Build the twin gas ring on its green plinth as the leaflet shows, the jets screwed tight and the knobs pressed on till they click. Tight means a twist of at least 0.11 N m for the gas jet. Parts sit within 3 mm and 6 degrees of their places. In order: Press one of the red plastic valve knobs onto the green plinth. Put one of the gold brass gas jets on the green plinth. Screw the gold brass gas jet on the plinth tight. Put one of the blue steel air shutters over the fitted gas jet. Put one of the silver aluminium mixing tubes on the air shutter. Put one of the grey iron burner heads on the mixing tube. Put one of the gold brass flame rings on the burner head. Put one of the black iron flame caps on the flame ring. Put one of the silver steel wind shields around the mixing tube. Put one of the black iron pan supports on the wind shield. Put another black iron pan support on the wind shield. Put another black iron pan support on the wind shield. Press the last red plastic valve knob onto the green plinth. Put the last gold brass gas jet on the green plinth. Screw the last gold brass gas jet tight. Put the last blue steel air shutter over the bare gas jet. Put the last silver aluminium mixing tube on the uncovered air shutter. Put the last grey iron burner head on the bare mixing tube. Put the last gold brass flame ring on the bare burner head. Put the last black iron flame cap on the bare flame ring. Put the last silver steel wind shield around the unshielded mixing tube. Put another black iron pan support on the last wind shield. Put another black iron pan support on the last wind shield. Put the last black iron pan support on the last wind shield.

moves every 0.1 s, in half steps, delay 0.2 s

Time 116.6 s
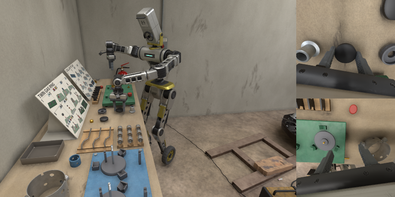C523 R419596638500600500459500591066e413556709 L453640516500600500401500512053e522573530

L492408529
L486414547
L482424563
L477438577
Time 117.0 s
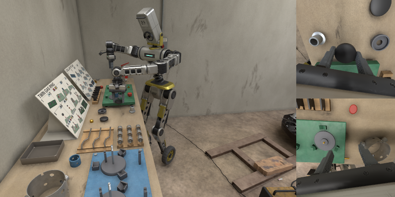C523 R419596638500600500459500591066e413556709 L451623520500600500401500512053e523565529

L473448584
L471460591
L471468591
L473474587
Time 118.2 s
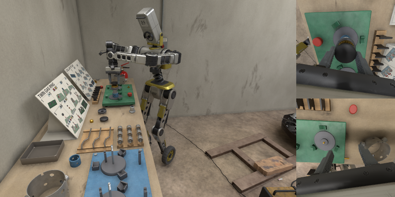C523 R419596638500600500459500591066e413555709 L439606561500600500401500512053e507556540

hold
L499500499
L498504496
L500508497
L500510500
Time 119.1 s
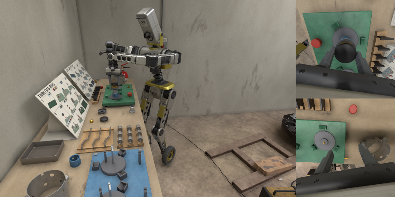C523 R419595638500600500459500591066e413555709 L438608561500600499401500512053e507557540

hold
hold
hold
hold
hold
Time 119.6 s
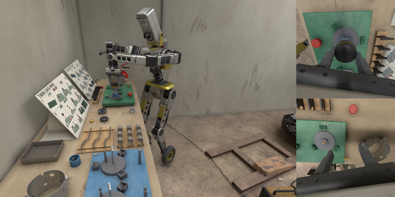C523 R419596638500600500459500591066e413556709 L438608561500600500401500512053e507557540

hold
L500500500
L500500503
L500502503
L500502503
L500502500
L500504500
L500508500
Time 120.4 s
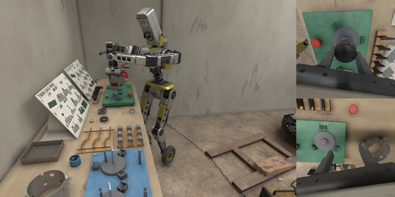C523 R419595638500600500459500591066e413556709 L438609561500600500401500512053e507557540

L500508500
hold
hold
L500500500500500500500
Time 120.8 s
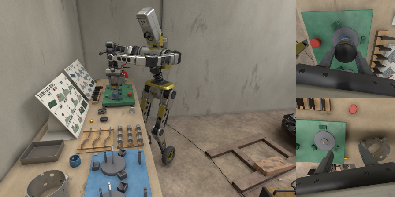C523 R419595638500600500459500591066e413555709 L438610562500600500401500512053e507558540

hold
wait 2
L500498500
hold
hold
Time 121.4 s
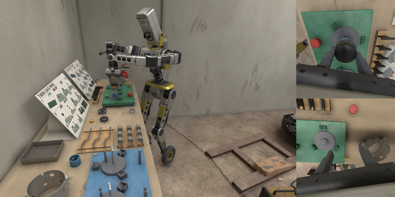C523 R419596638500600500459500591066e413556709 L438610562500600500401500512053e507558540

hold
L500500500500500500518
hold
hold
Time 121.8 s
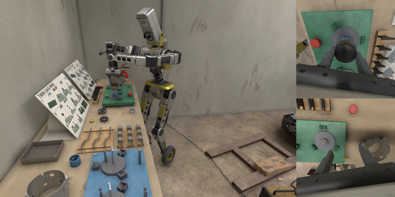C523 R419595638500600500459500591066e413556709 L438609561500600500401500512053e507558540

L500492500
L501480499
L518464495
L542454488500502500500
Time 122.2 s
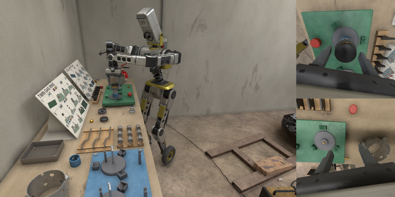C523 R419595638500600500459500591066e413556709 L438609561500600500401500512071e507557540

L572458480500506500500
L593470475500508500500
L604478472500510500500
L607484472500512497500
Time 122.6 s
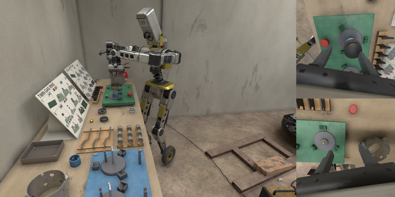C523 R419596638500600500459500591066e413556709 L447601559499600500401499514071e515554534

L610488472500512497500
L608488470501512499500
L608490470501512499500
L610490472500512497500
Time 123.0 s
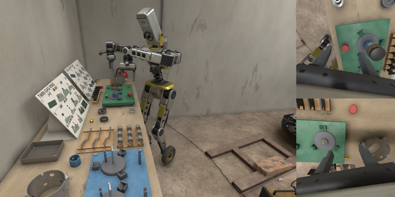C523 R419596638500600500459500591066e413556709 L469597553499600499402499522071e535553524

L610490472500512497500
L608490470501512499500
L608492470501512499500
L610492472501512499500
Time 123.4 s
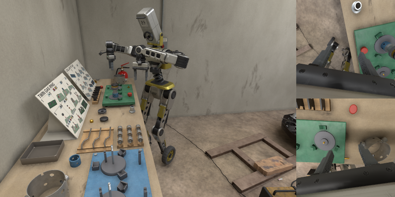C523 R419596638500600500459500591066e413556709 L493594547499600499405499531071e558554520

L607494472500510497500
L604498472500510497500
L593502475501510499500
L579506478
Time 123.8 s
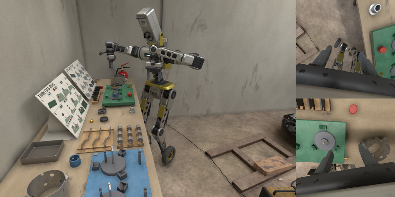C523 R419595638500600500459500591066e413556709 L516592540499600500408499538071e584556524

L556512484499504499500
L534518491
L515514495
L507506498501500499500
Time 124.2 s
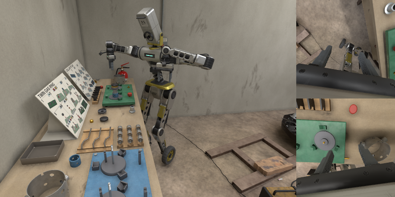C523 R419595638500600500459500591066e413556709 L533594536499600500410500543071e602558534

L501502499
hold
hold
B500500504
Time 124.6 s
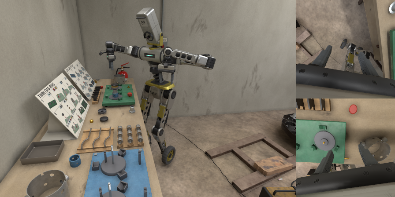C523 R419595638500600500459500591066e413556709 L535596535500600500410500543071e604559536

B499500512
B497500523
L501500501 B496500533
R501500499 B495500544
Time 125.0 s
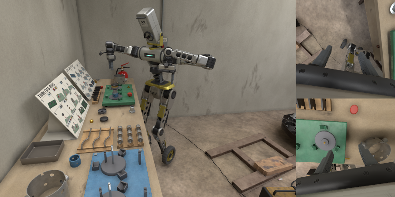C523 R419596637500600500458500591066e412555707 L536596535500600500409500542071e606559537

B494500553
L501500499 B494499561
B493499567
B492499573
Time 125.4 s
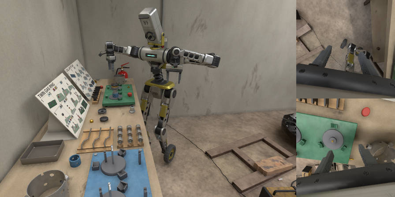C523 R421596627500600500449500586066e406555694 L548596538500600500405500533071e620559550

L501500501 B492500577
R501498499 B492500579
B491500580
B491499579
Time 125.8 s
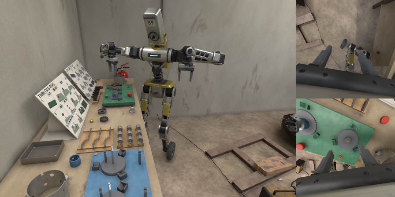C523 R429596606500600500430500572066e399555670 L574596550500600500400500509071e639559575

B492499577
B492499573
B493500568
B493500562
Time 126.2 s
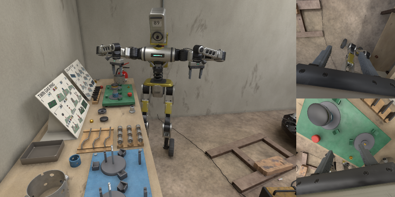C523 R442595587500600500415500553066e398555642 L596596567500600500401500486071e653559607

R499500501 B494500554
L499500499 B495499545
B497500535
B498500524
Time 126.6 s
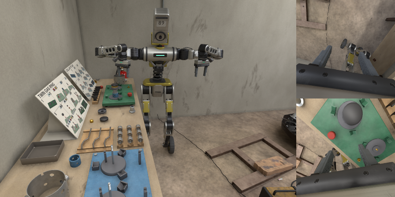C523 R454595576500600500407500538066e402555620 L609596582500600500405500469071e659559634

R500500500 B499500513
R499500501 L499500499 B501500504
B506500500
B514500500
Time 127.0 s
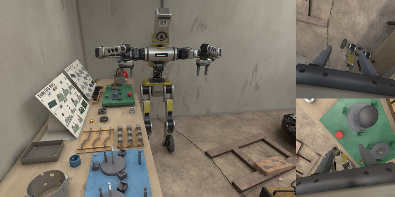C523 R462595571500600500404500529066e404555612 L616596591500600500408500460071e660559645

B522500500
B531500500
B538500500
B545500501
